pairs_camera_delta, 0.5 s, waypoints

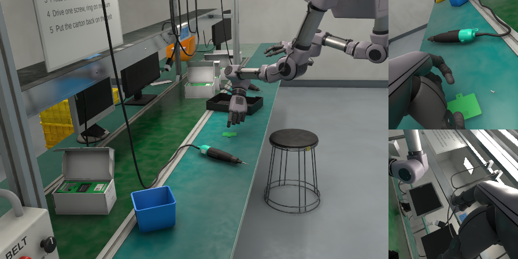R 388 -347 1944, -82 46 35, -54 -40 -74, 96, tips 15 -12 123, 26 105 124, 5 106 125, -11 40 66, -27 38 60. L 158 -15 1729, -18 92 34, 4 -34 94, 30, tips 15 -15 108, 24 -77 109, 5 -43 74, -11 -40 66, -27 -38 60. Base. Camera 660, -6 -93 -36

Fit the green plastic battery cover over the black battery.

R: position x=+0 y=+0 z=+0 thumb thumb_x=+0 thumb_y=+0 thumb_z=+0 index index_x=+0 index_y=+0 index_z=+0 middle middle_x=+0 middle_y=+0 middle_z=+0 ring ring_x=+0 ring_y=+0 ring_z=+0 little little_x=+0 little_y=+0 little_z=+0 | L: position x=+19 y=-6 z=+2 rotation rx=+1.3 ry=+2.1 rz=-13.7 thumb thumb_x=+0 thumb_y=+0 thumb_z=+0 index index_x=+0 index_y=+0 index_z=+0 middle middle_x=+0 middle_y=+0 middle_z=+0 ring ring_x=+0 ring_y=+0 ring_z=+0 little little_x=+0 little_y=+0 little_z=+0 | base forward=+0 left=+0 turn_left=+0.0
